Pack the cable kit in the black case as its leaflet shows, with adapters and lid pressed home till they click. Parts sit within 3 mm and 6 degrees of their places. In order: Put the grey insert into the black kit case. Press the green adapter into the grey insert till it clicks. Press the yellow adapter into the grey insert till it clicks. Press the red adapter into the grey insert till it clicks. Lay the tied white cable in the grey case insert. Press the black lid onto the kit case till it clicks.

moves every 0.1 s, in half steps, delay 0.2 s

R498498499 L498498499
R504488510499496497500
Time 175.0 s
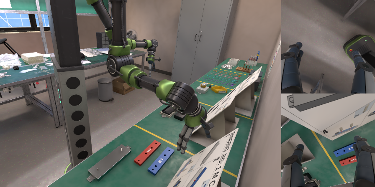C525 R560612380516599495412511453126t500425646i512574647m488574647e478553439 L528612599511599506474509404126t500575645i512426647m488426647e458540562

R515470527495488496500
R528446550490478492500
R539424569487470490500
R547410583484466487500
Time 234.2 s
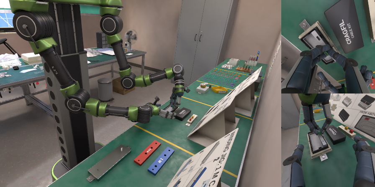C525 R546633475582531548551500414126t500425646i512574647m488574647e424602438 L562635494487599498525501403000t500507645i512496646m488491647e483605524

Lt500491496i500501500
L497502500t500490495i500501499m500515493
hold
hold
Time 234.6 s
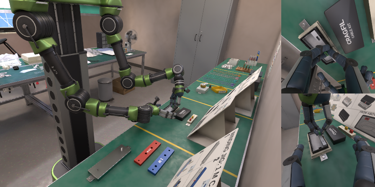C525 R546633475582531548551500414126t500425646i512574647m488574647e424602438 L562635494487599498525501403000t500506645i512496646m488491647e483605524

Li500501500
hold
hold
hold
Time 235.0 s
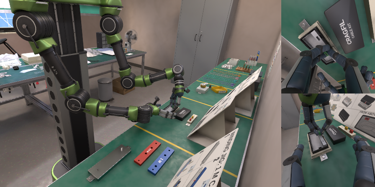C525 R546633475582531548551500414126t500425646i512574647m488574647e424602438 L562635494487599498525501403000t500506645i512496646m488491646e483605524

hold
L497502500t500490495m500516492
L497504500t500489495i500502499m500517492
L497506500
L497508500
L497508500
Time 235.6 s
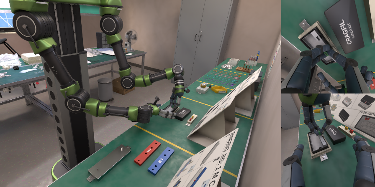C525 R546633475582531548551500414126t500425646i512574647m488574647e424602438 L562635494487599498525501403000t500506645i512497646m488491646e483605524

L497510500
L497510500
L497512500
hold
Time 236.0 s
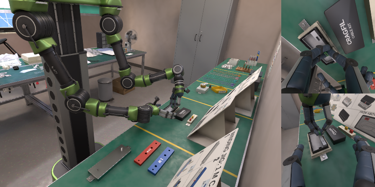C525 R546633475582531548551500414126t500425646i512574647m488574647e424602438 L562635494487599498525501403000t500506645i512497645m488491646e483605524

L497510500
hold
hold
hold
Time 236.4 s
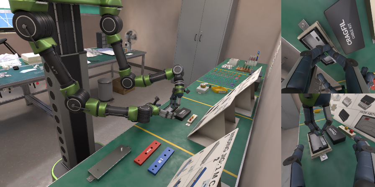C525 R546633475582531548551500414126t500425646i512574647m488574647e424602438 L562636493487599498525501403000t500506645i512497645m488491646e483605524

L497510500
L497508500
L497508500
hold
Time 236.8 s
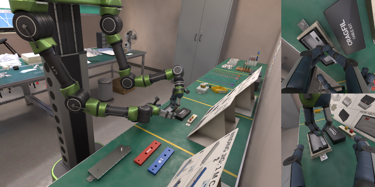C525 R546633475582531548551500414126t500425646i512574647m488574647e424602438 L562637493487599498525501403000t500506645i512497645m488491646e483605524

L497510500
hold
L497512500
hold
hold
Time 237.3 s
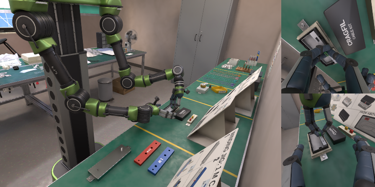C525 R546633475582531548551500414126t500425646i512574647m488574647e424602438 L562637493487599498525501403000t500506645i512497645m488491646e483605524

L497504500
L497498500t500492496i500501500m500513494
L497496500t500497499i500501500m500505498
Lt500501500i500499500m500499500
Lt500502500i500498500m500498500
Lt500503500i500496500m500497500
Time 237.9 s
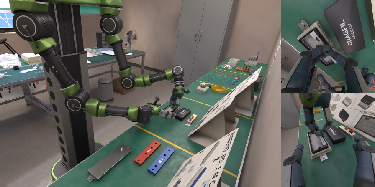C525 R546633475582531548551500414126t500425646i512574647m488574647e424602438 L562637493486599498525501403000t500507645i512497646m488490646e483605524

Lt500504500i500495500m500497500
Lt500507501i500489501m500495500
Li500487502m500494500
Li500487502m500496500
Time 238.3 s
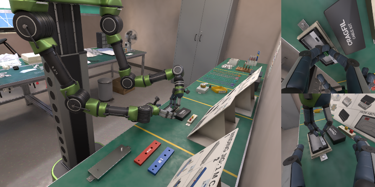C525 R546633475582531548551500414126t500425646i512574647m488574647e424602438 L562636493487599498525501403003t500510645i512494645m488487647e483605524

Lt500502500i500489502m500501500
Li500491502
Li500492502
hold
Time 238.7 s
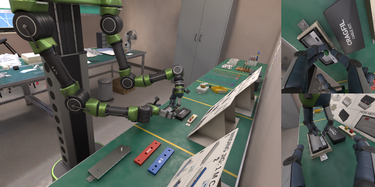C525 R546633475582531548551500414126t500425646i512574647m488574647e424602438 L562636493487599498524501403015t500515646i512485645m488483647e483605524

Li500495502
hold
Li500496502
hold
L497488500i500497502
L497462500i500497503
L515446487501498499500i500498502
L544444464504492496500i500503499
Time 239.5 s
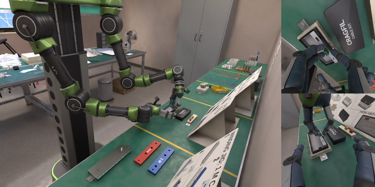C525 R546633475582531548551500414126t500425646i512574647m488574647e424602438 L562635493487599498524501403016t500516645i512481647m488485647e483605524

L574460438507488493500i500505498
L595480422508484491500
L606496413508482491500
L609504413510482490500
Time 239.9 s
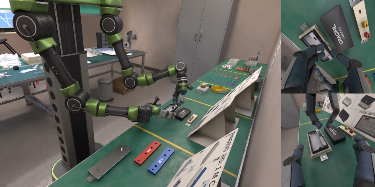C525 R546633475582531548551500414126t500425646i512574647m488574647e424602439 L570628488489599500529503404015t500516645i512483647m488485647e493601520

L591514426508484491500
L560526450
L530532473503494494500
L511526488
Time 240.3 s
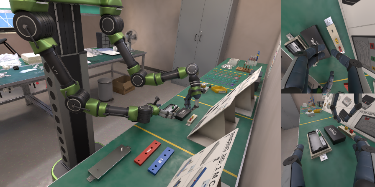C525 R546633475582531548551500414126t500425646i512574647m488574647e423602439 L586629474492600504538506408014t500516645i512485647m488485647e504593513

L503514497
hold
hold
hold
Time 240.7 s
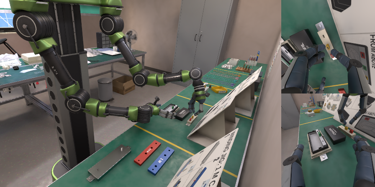C525 R546633475582531548551500414126t500425646i512574647m488574647e423602439 L589633472494600504539506408014t500516645i512485647m488485647e505593512

hold
L497512500
L497524500
L497532500
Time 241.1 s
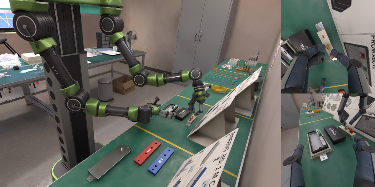C525 R546633475582531548551500414126t500425646i512574647m488574647e423602439 L589634472494600504539506408014t500516645i512485647m488485647e504593512

L499528499
L497520500
L497512500
hold
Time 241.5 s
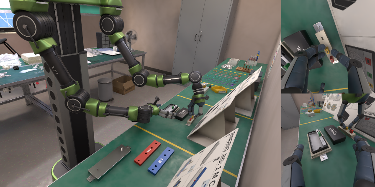C525 R546633475582531548551500414126t500425646i512574647m488574647e423602439 L589639472494600504539506408014t500516645i512485647m488485647e504594512

hold
hold
Lt500496500i500504500m500504500
Lt500495500i500505500m500505500
Lt500495500i500505500m500505500
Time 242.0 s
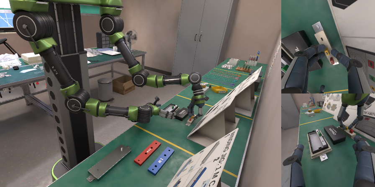C525 R546633475582531548551500414126t500425646i512574647m488574647e423602439 L589640472494600504539506408013t500515645i512485647m488486647e504594513

Lt500495500i500505500m500505500
Lt500495500i500505500m500505500
Lt500497500i500505500m500502500
Lt500499499i500501499
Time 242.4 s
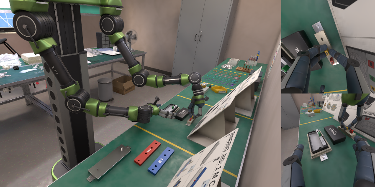C525 R546633475582531548551500414126t500425646i512574647m488574647e423602439 L589640472494600504539506408002t500510646i512491647m488490647e504594513

Lt500496498i500502499m500504498
Lt500494497i500502498m500505497
Li500503499m500505498
hold
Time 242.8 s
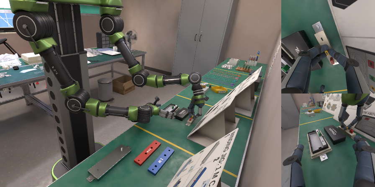C525 R546633475582531548551500414126t500425646i512574647m488574647e423602439 L589640472494600504539506408000t500509645i512492646m488491647e504594512

hold
hold
hold
L497496497
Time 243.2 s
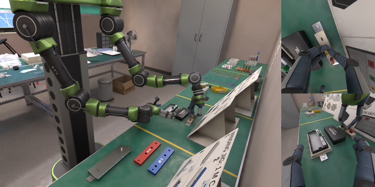C525 R546633475582531548551500414126t500425646i512574647m488574647e423602439 L589640472494600504539506408000t500509645i512493646m488491647e504594513

hold
hold
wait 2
L497496500
L497484500
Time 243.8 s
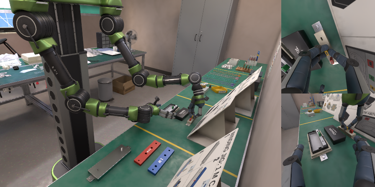C525 R546633475582531548551500414126t500425646i512574647m488574647e423602439 L589639472494600504539506408000t500509645i512493646m488491647e504594512

L496468502
L487450505
L472442510
L439454522
L406472536
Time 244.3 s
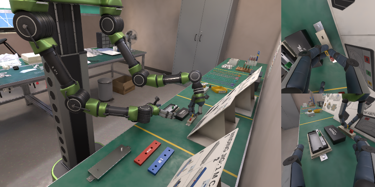C525 R546633475582531548551500414126t500425646i512574647m488574647e423602439 L589634472495600504539506408000t500509645i512493646m488491647e503594513

L384488545
L376494548
L377496547t500496499m500506498
L384498545
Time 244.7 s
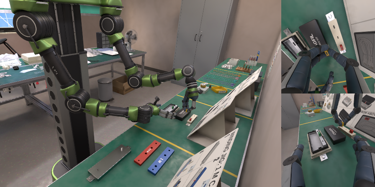C525 R546633475582531548551500414126t500425646i512574647m488574647e423602439 L575630478495600504539506408000t500509645i512493646m488491647e490602517

L412510533
L443520520
L471520511
L487514505
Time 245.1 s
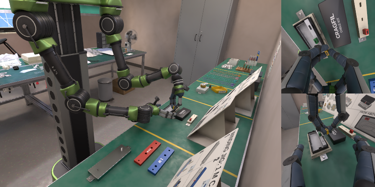C525 R546633475582531548551500414126t500425646i512574647m488574647e424602438 L558631485495600504539506408000t500509646i512493646m488491647e476606522

L493508502
hold
hold
L497498500
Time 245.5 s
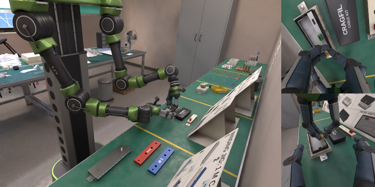C525 R546633475582531548551500414126t500425646i512574647m488574647e424602438 L555633486494600504539506408000t500509646i512493646m488491647e474607523

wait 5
L499500501500502503500
L499500501497504506500
L499502501
L499502501499502504500
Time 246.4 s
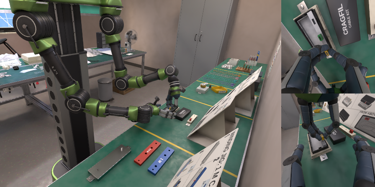C525 R546633475582531548551500414126t500425646i512574647m488574647e424602438 L555633486494600504539507408000t500509646i512493646m488491647e475607523

L497504500
L497504500
L497504500
L497504500
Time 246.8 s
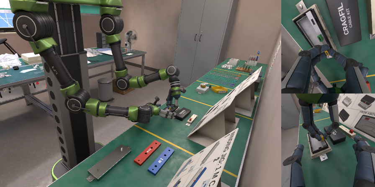C525 R546633475582531548551500414126t500425646i512574647m488574647e424602438 L555634486491600504538507408000t500509646i512493646m488491647e475607522

hold
L497504500
hold
hold
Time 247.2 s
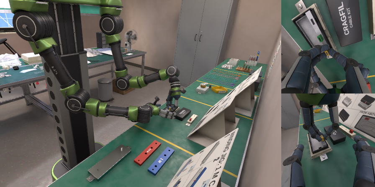C525 R546633475582531548551500414126t500425646i512574647m488574647e424602438 L555635486491600504538507408000t500509646i512493646m488491647e475607523

hold
L497498500
L497496500t500495498i500501500
L497496497
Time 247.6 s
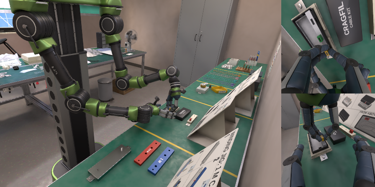C525 R546633475582531548551500414126t500425646i512574647m488574647e424602438 L555635486491600504538507408000t500509646i512493646m488491647e475607523

L497496497
hold
L496500499
hold
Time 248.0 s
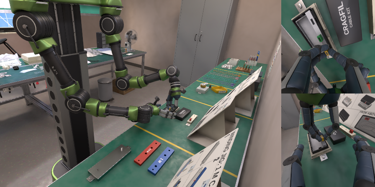C525 R546633475582531548551500414126t500425646i512574647m488574647e424602438 L555634486491600504538507408000t500509645i512492647m488491647e475607522

L497504500
hold
hold
hold
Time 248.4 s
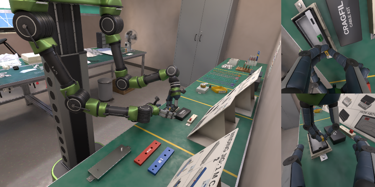C525 R546633475582531548551500414126t500425646i512574647m488574647e424602438 L555635486491600504538507408000t500508645i512493647m488491647e475607522

L497502500500502500500t500494498i500503499m500507497
L497502500500504500500t500490495i500506497m500511495
L497502500500506500500t500487494i500508496m500513494
L497502500501506499500
L497504500501506499500m500513494
L497504500500506500500t500488494
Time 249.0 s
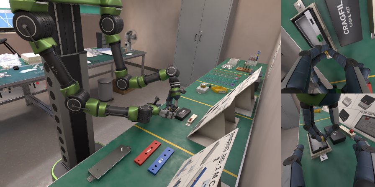C525 R546633475582531548551500414126t500425646i512574647m488574647e424602438 L555635486491600504536507407000t500507645i512494646m488491647e475607522

L497506500i500506498
L497506500
L497506500
hold
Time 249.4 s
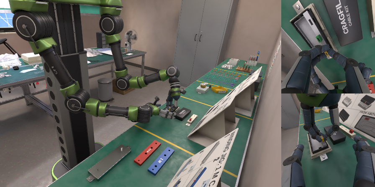C525 R546633475582531548551500414126t500425646i512574647m488574647e424602438 L555635486492600504533507406000t500507644i512495645m488491646e476606522

hold
L497506500
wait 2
L497508500t500489495m500515494
hold
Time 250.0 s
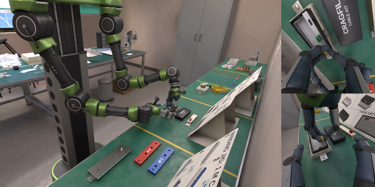C525 R546633475582531548551500414126t500425646i512574647m488574647e424602438 L555635485492600504533507406000t500507644i512495645m488491646e476606522

L496510502
L496510502
L496512502
L497512500
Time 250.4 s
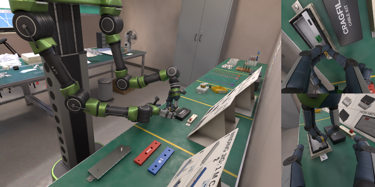C525 R546633475582531548551500414126t500425646i512574647m488574647e424602438 L555636485492600504533507406000t500507644i512495645m488491646e475606522

L497512500
hold
hold
L496508502
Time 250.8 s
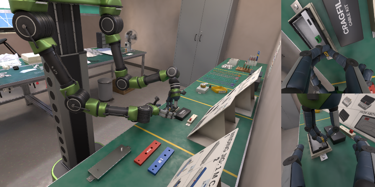C525 R546633475582531548551500414126t500425646i512574647m488574647e424602438 L555637485492600504533507406000t500506644i512496645m488491646e475607522

hold
Li500503499
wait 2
L497502500500506500500
L497498500500512500500t500492497i500502499m500512495
L499498499500512500500t500497499i500501500m500504499
L497498500t500501500i500499500m500499500
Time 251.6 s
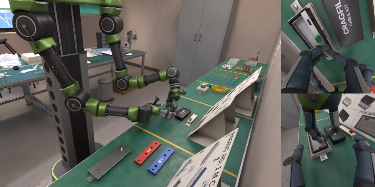C525 R546633475582531548551500414126t500425646i512574647m488574647e424602438 L555636485492600504531507405000t500506644i512496645m488491646e476607522

L497498500t500502500i500498500m500498500
Lt500503500i500497500m500497500
Lt500504500i500495500m500496500
Lt500507500i500491500m500495499
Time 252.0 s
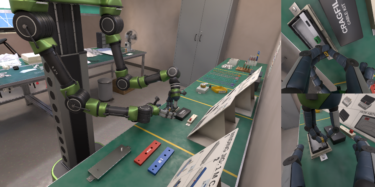C525 R546633475582531548551500414126t500425646i512574647m488574647e424602438 L555636485492600505527507404000t500508644i512495646m488489647e476606522

Li500489501
Lt500504501i500492501m500499500
Li500497501
hold
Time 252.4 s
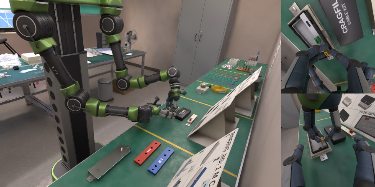C525 R546633475582531548551500414126t500425646i512574647m488574647e424602438 L555636485492600505527507404013t500515644i512486646m488484646e476606522

hold
Li500501500
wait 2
L497478500
L501458499
L518444487500498497500
